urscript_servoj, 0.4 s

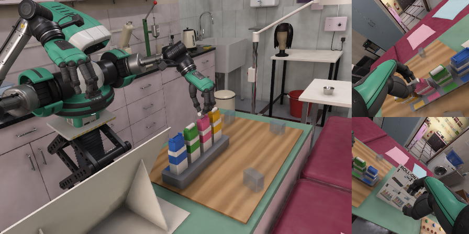R joints 113 57 -51 99 77 -107 35, 522 -281 359, 1 0 -100, 100 -1 1, 38, tips 15 20 125, 24 73 125, 6 73 126, -10 41 66, -21 39 59. L joints 115 27 -85 80 69 -78 53, 661 65 198, 0 0 -100, -100 3 0, 7, tips 15 -36 124, 23 -59 125, 6 -58 125, -10 -43 56, -22 -41 51. Torso joints 160. Base. Camera 1114 -637 546, -58 71 -40, 79 60 -9
servoj([1.9706, 0.9911, -0.8853, 1.7303, 1.3359, -1.8664, 0.6179]) # right
rq_move(154) # right
set_thumb([0.015, 0.020, 0.125]) # right
set_index([0.024, 0.073, 0.125]) # right
set_middle([0.006, 0.073, 0.126]) # right
set_ring([-0.010, 0.041, 0.066]) # right
set_little([-0.021, 0.039, 0.059]) # right
servoj([2.0079, 0.4676, -1.4903, 1.3966, 1.2034, -1.3677, 0.9223]) # left
rq_move(236) # left
set_thumb([0.015, -0.036, 0.124]) # left
set_index([0.023, -0.059, 0.125]) # left
set_middle([0.006, -0.058, 0.125]) # left
set_ring([-0.010, -0.043, 0.056]) # left
set_little([-0.022, -0.041, 0.051]) # left
set_torso([0.160])
set_base([0.000, 0.000, 0.0000])

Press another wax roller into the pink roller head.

servoj([1.9657, 0.9935, -0.8865, 1.7327, 1.3356, -1.8627, 0.6184]) # right
rq_move(155) # right
set_thumb([0.015, 0.021, 0.125]) # right
set_little([-0.021, 0.039, 0.060]) # right
servoj([1.9983, 0.4804, -1.5088, 1.3950, 1.2212, -1.3263, 0.8999]) # left
rq_move(255) # left
set_thumb([0.017, -0.054, 0.117]) # left
set_index([0.022, -0.050, 0.122]) # left
set_middle([0.005, -0.049, 0.121]) # left
set_ring([-0.011, -0.043, 0.056]) # left
set_little([-0.021, -0.041, 0.051]) # left
set_torso([0.161])
set_base([0.000, 0.000, 0.0001])
